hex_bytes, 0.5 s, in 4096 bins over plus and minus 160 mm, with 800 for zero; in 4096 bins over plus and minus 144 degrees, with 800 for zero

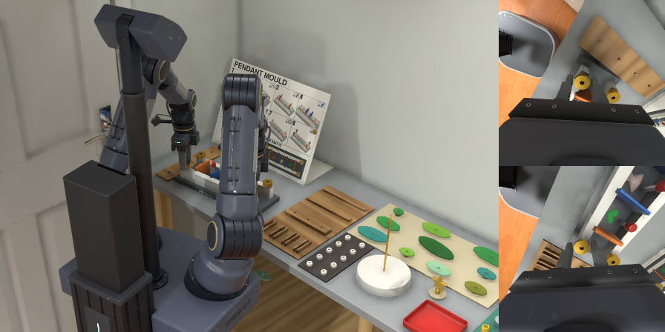R 8 1169 1779, 0 100 0, 9 0 100, 34. L -204 1171 1946, 0 100 0, 24 0 97, 34. Camera 1236, 0 52 85, 100 0 0

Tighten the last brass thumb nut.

8047FA7FF8038044ABAFE7FD7FE8008058024ABAFF
